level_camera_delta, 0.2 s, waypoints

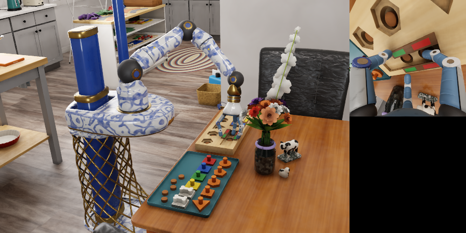R 210 822 1619, -12 95 -27, 98 15 8, 74, tips 0 -46 147, 38 22 146, -39 23 146. Base. Camera 1604, -2 41 91, 100 6 0

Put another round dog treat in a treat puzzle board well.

R500492500500500500503t500501500i502502501m500500500 B500500500
